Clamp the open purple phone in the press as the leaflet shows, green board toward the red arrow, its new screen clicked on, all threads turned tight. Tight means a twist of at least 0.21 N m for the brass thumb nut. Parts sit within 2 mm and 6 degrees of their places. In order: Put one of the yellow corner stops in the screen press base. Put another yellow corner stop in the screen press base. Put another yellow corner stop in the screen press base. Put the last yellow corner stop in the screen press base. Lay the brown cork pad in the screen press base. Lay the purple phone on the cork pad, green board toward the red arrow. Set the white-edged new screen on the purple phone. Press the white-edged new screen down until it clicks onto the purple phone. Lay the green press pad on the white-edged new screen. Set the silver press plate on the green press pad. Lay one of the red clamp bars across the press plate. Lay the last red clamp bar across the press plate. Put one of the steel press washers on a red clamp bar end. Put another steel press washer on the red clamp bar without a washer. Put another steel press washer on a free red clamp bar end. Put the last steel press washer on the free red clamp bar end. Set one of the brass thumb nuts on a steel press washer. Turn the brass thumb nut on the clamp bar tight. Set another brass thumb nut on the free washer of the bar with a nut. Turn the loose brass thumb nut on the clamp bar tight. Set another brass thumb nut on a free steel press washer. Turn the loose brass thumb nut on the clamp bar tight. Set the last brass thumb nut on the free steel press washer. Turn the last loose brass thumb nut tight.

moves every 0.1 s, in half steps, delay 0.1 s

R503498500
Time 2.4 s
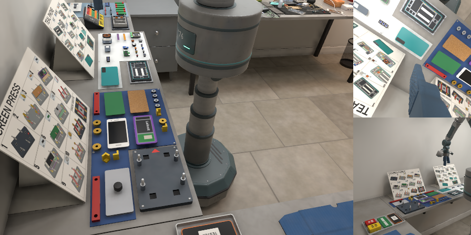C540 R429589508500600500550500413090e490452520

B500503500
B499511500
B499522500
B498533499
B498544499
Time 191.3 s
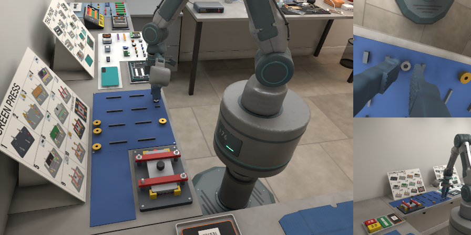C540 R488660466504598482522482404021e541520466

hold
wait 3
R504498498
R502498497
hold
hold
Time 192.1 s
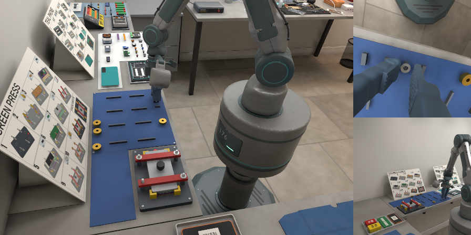C540 R488661466503598483521482404021e541520466

hold
R504504498
R504510498
R504516498
R503518500
R503514500
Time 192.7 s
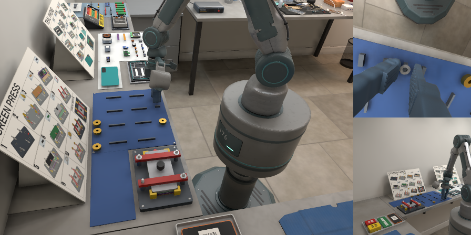C540 R488663465504598482521482404021e539521467

R503508500
hold
hold
R501500498500500500493
hold
hold
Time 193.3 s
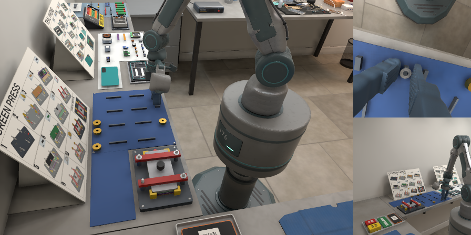C540 R488665465504598482521482404020e537523467

R501500498502500501500
hold
hold
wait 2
R501488496
R502472491
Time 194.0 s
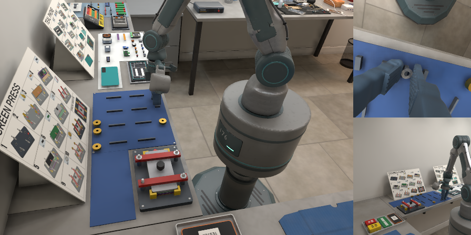C540 R488665465504599483521483404017e537523467

R502446478
R501424463498500499500
R500414444
R499420430497500500500
R498444412497500500500
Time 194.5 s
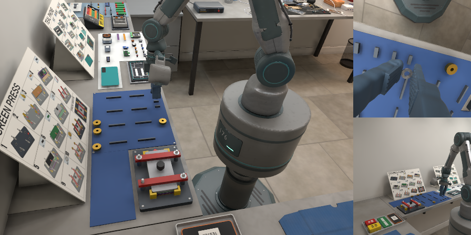C540 R488651458504598483521483404017e548516462

R498466399496500499500
R498486386
R497494381494498501500
R498498376493498499500
R498498376
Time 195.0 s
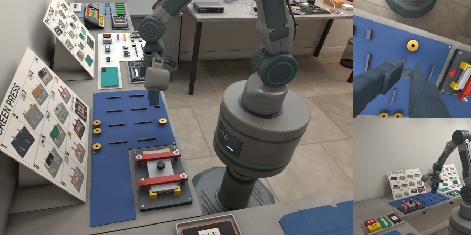C540 R488643432504598482522481404017e553514452

R497498378494500501500
R497500378494500501500
R497500378493500499500
R497500378
R497500378494500501500
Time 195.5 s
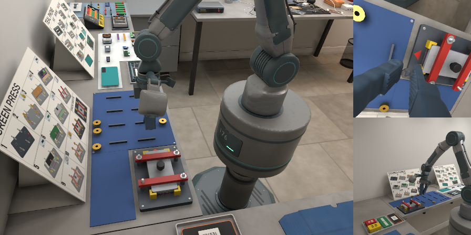C540 R487643401505598478522478405017e550517441

R498500376494500501500
R498506379
R496516385496500499500
R497528401494500501500
R497536419494500501500
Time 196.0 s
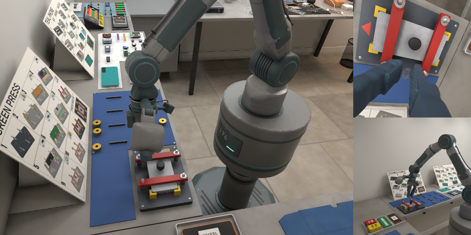C540 R487645370505597476522476405017e545522427

R498532450
R499522476
R501510493
hold
hold
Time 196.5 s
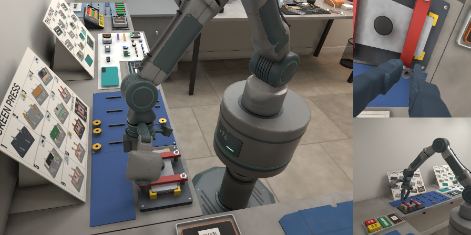C540 R487651357505596474522474406017e541528419

hold
hold
hold
R500498503
R499498504
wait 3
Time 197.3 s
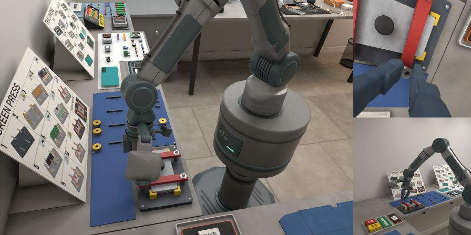C540 R486652358505596474522473406017e541528419

R502498501497500498500
R502498501494500498500
R502500501491500498500
R502502501493500499500
R500504503496500499500
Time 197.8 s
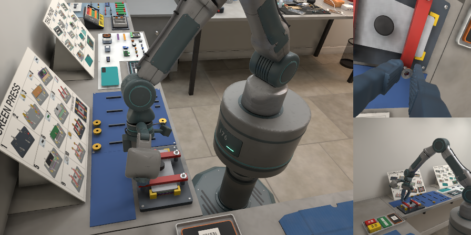C540 R487652358507595470522469407017e540528420

R502506501
R502508501
R502510501
hold
R502508504
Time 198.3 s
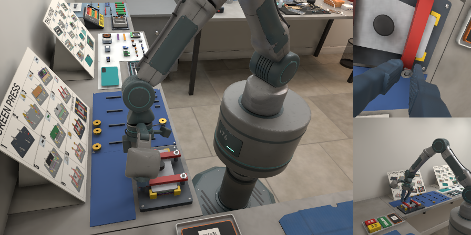C540 R487654358507595469522468408017e539529420

hold
hold
R500498503500500500510
R502498501500500500503
hold
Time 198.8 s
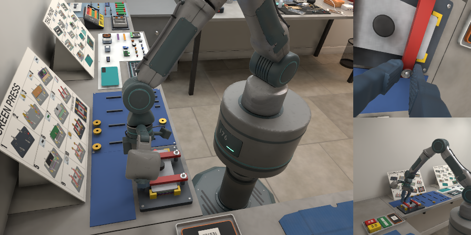C540 R487655358507595469522468408022e539529419

hold
R503496500
hold
hold
hold
R499482502500500500504
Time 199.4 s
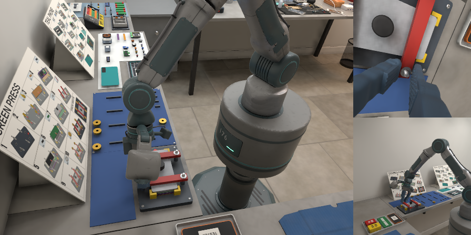C540 R487655357507595469522468408020e539529419

R501466506500498500500
R505448522500484500500
R511444544503466502508
R515456575508440503500
R521476603509416505500
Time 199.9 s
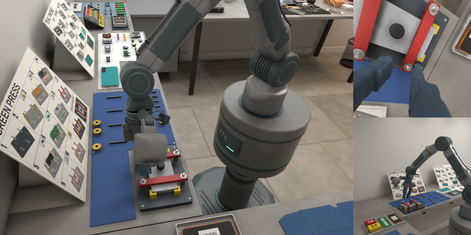C540 R488645363511595472537470412032e542525423

R522490624509402507500
R524496631509398507500
R523498633510396510500
R521500631509394512500
R521500631506394512500
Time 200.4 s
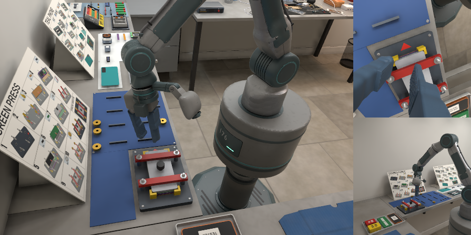C540 R492643395518598492594481471032e546520433

R521498631503394512500
R520498630500396513500
R519500627499398514500
R518516613499408512500
R515534594498422509500
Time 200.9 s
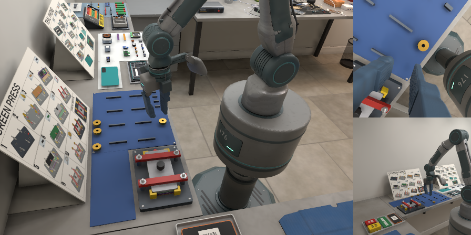C540 R496643428507600503582493557032e556514445

R510558561499448504500
R506572535500472503500
R504562514502488501500
R505540504
R504516501
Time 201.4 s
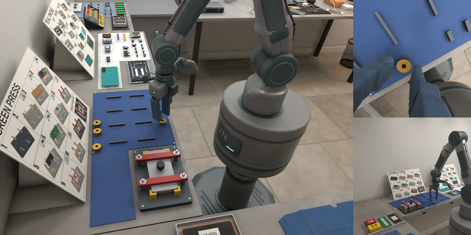C540 R497658439503600503558496581032e550516448

hold
R500498500
hold
hold
R503504500
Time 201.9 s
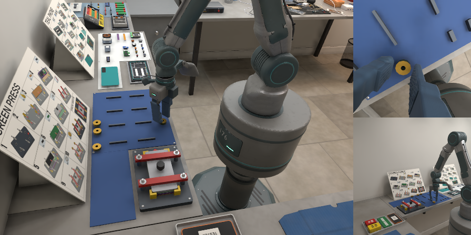C540 R497660439503600503558496581032e548517448

R504510501
R504518501
R503522500
R503520500
R503510500
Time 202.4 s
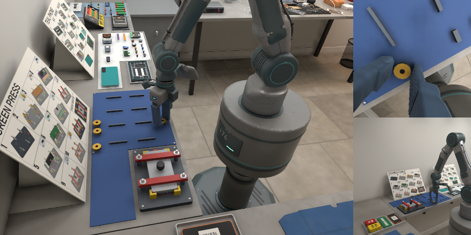C540 R498664439503600503558496581032e545518447

R503502500
hold
R501498498500502500489
hold
hold
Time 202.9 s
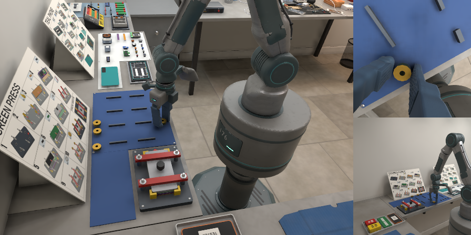C540 R498665439503600503559496581026e543519447

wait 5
R503498500
R504498498
hold
hold
hold
R500486497500498500500
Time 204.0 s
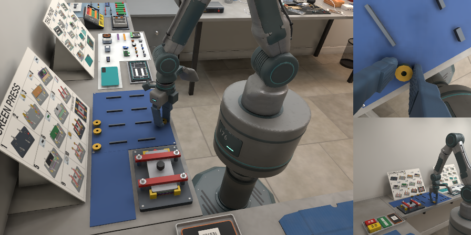C540 R498665439503600503559496581026e543519447

R499470492500496500500
R498442480500490500500
R496424469499482502500
R495426445500470500500
R496444421500456500500
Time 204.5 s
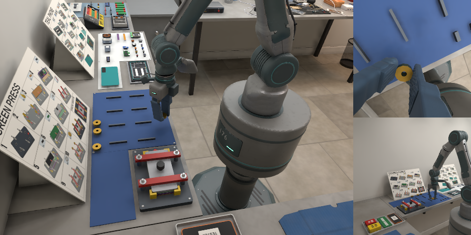C540 R497653434502600503551496586025e552515447

R501470399500444500500
R511488386498436499500
R526498383498432499500
R536498386498432499500
R545502401498440499500
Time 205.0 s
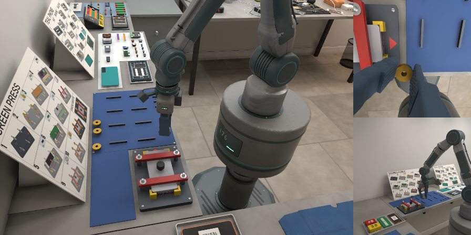C540 R500648407501600506500494600025e556515438

R541506418498450499500
R531508448497466500500
R518508474497482500500
hold
hold
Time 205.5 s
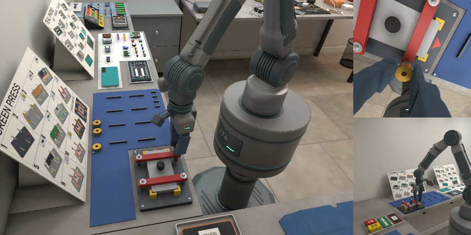C540 R508649392499600505468494595025e559516430

hold
R502498501
hold
R502500501500504500500
R500502503500508500500
R499504504500512500500
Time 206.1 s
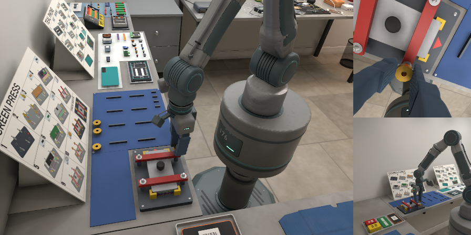C540 R508650392499600505470495595025e558516430

R498504506500512500500
R501504506500510500500
R502506504
R502506501
R502508501
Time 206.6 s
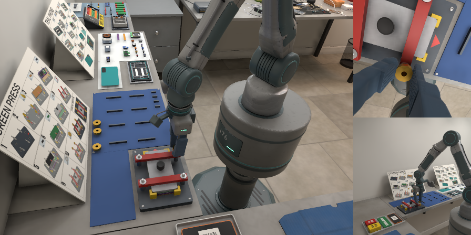C540 R508652392500600505477495597025e557516429

hold
hold
R508502503500550500492
R513502503500598500500
R514502501501624498500
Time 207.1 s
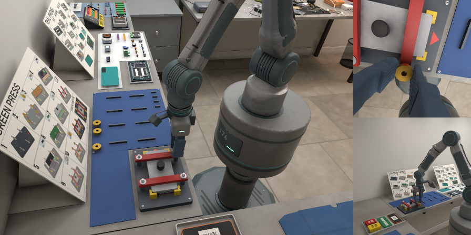C540 R508652392500600505499495600025e557517429

R514502498501626498500
R514502496500626497500
R513502493500626497500
R510502490500626497500
R506502489500626497500
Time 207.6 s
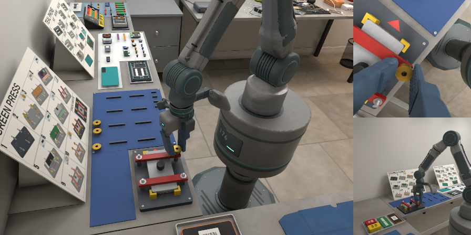C540 R512652391505600502589495545025e557516429

R504502488500626497500
R500502487498626499500
R497502488498626499500
R493502489498626499500
R492502491498626499500
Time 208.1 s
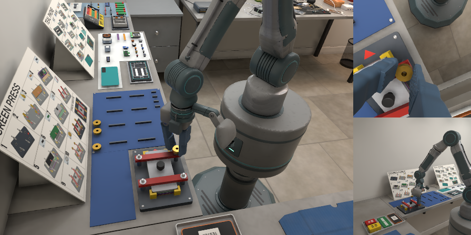C540 R512652387504600496580494440025e557516430

R489502494498624499500
R488502496498624499500
R486502499498626499500
R486502502498626499500
R486502504500626500500
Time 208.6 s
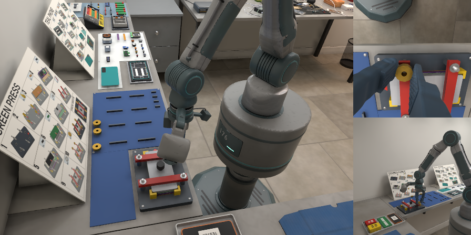C540 R509652386499600494482494402025e557516429

R488502509500626500500
R489502511500626500500
R492502514500626500500
R495502516500624500500
R498502516502624501500
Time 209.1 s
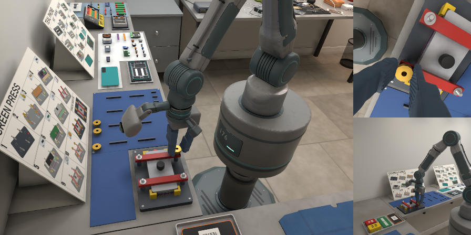C540 R506652388495600498404495473025e557516429

R500502516503618500500
R501502511501578498500
hold
hold
hold
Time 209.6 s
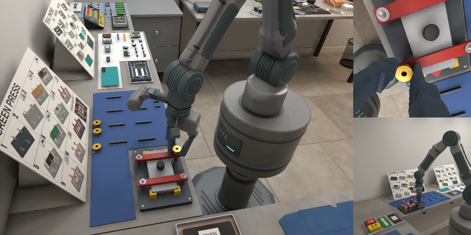C540 R506652390495600502408495539025e557517429

R500502503500500500510
R500502503500500500508
hold
hold
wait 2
R500496500500486500500
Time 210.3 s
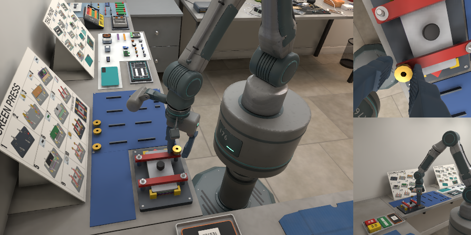C540 R505653390495600502408495539033e556517429

R496496499498462499500
R495498496498432499500
R497498490498406499500
R503498487500388500500
R507498485499382502500
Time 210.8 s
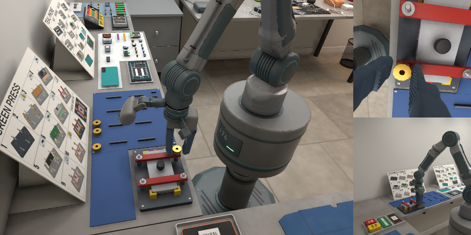C540 R505653389496600499401496486033e556517429

R510498487499380502500
R511496489499380502500
R515496491500380500500
R517498495500380500500
R517498498498382499500
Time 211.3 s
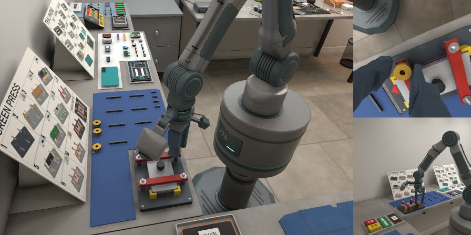C540 R507653385498600496465496406033e557517428

R517498501498382499500
R516498505497380500500
R517498508499380502500
R514498511500382500500
R513498513500382500500
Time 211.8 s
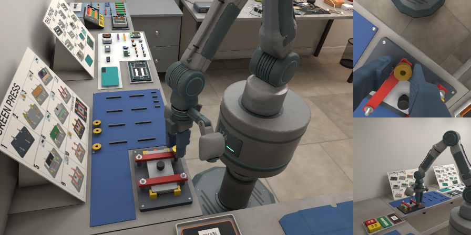C540 R511653386502600496565495424033e557516429

R510498516500380500500
R508498519500380500500
R504498518500380500500
R498498519500382500500
R495498516502382501500
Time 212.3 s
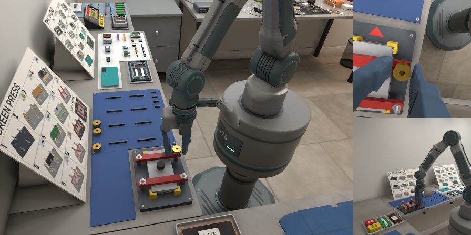C540 R513653390505600499598496520033e558516430

R493498515502382501500
R491498511502392501500
R491498505500414500500
R493498502499444502484
R497498500499474502500
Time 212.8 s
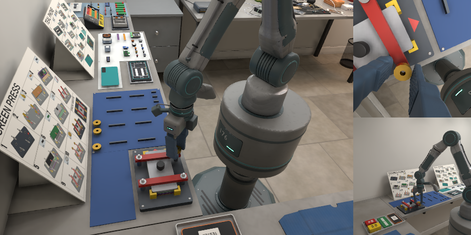C540 R510653392503600503544496590033e557516429

hold
hold
R504498501500528500500
R510498497500574500500
R512498494500610500500
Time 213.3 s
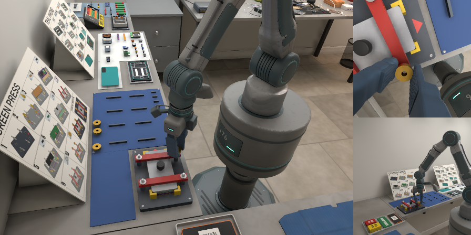C540 R510653392503600503550496587025e557516429

R510498490501622498500
R509498489500624497500
R504498488500624497500
R503498487498624499500
R497498488498624499500
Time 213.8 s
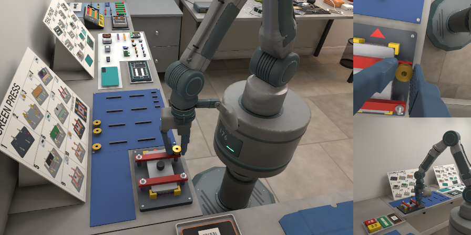C540 R512653389504600500600496496025e557516429

R494498488498624499500
R493498489498624499500
R489498491498624499500
R487498494498624499500
R487498497498624499500
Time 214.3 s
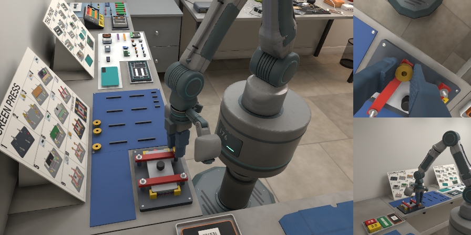C540 R510653386502600496541496409025e557517429

R486498502499622502500
R486498504499622502500
R487498507500624500500
R489498511500624500500
R490498513500624500500
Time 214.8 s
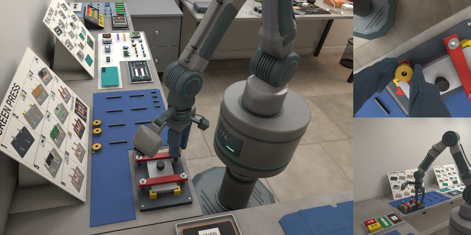C540 R507653386498600497437496423025e556517428

R493498515500624500500
R498498516500622500500
R499498517501622498500
R502498517501624498500
R504498514501598498500
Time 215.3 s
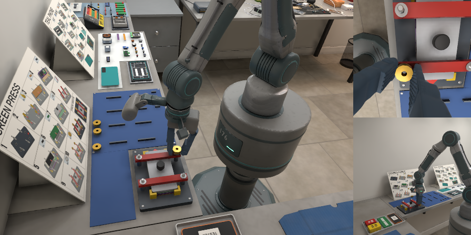C540 R506653390496600500402496521025e556517429

R504498508503550500500
hold
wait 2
R500498503500500500510
R500498503500500500508
hold
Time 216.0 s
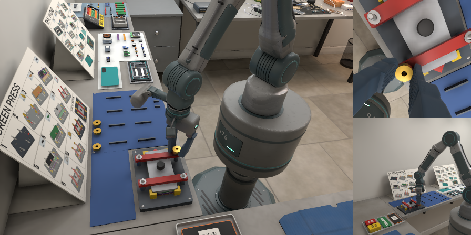C540 R506653391497600502415496552025e556517429

hold
hold
hold
R500498500500486500500
R496498499500462500500
R494498495500432500500
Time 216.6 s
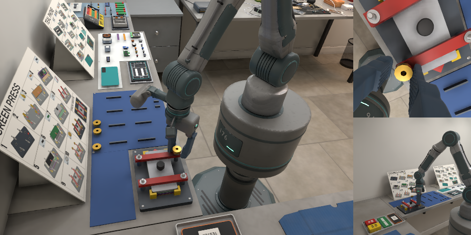C540 R506653391497600502413496550033e556517429

R496496489499404502500
R501496486499388502500
R504498485499384502500
R506498487500382500500
R507498488500382500500
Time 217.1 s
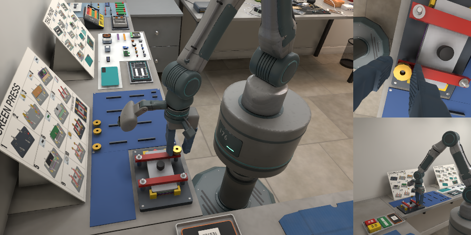C540 R505653388496600499405496470033e556517428

R513498490497382500500
R516498492497382500500
R517496495499382502500
R517496498500384500500
R516498502500384500500
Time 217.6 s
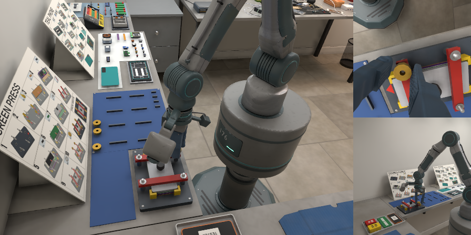C540 R508653385499600496479495402033e557517428

R516498505498382499500
R517498508498382499500
R516498512500382500500
R512498514500382500500
R509498517500382500500
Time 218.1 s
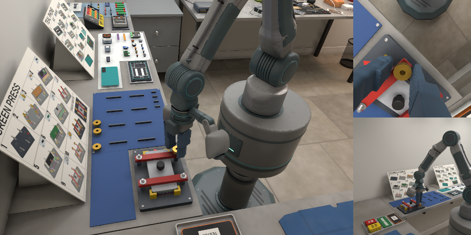C540 R512653386503600496574495433033e557517429

R505498517500382500500
R502498517500382500500
R499498517500384500500
R496498518500384500500
R493498515500382503500
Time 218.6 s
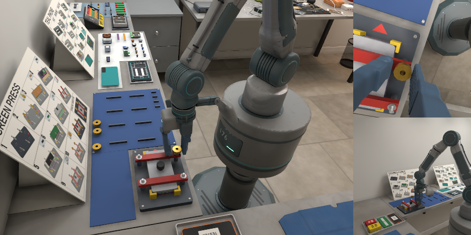C540 R513653390505600500595495531033e557516429

R490498513500382503500
R489498511499382502500
R485498509500382500500
R486498504502394501500
R490498497500416503500
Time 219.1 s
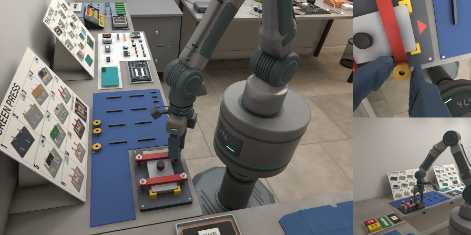C540 R510653393502600503520497598033e557516430

R495498496499444502484
hold
R502498501500494500500
hold
hold
